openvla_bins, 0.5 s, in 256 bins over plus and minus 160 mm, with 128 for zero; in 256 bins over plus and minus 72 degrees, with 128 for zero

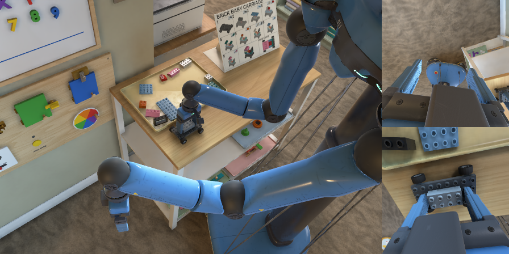R -15 -7 1397, -8 60 79, 77 -47 43, 76. L -198 243 921, -8 60 79, -15 -79 59, 94. Base. Camera 1155, 8 -60 -79

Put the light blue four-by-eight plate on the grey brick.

105 81 129 128 129 130 205 128 128 128 128 128 128 255 128 128 128
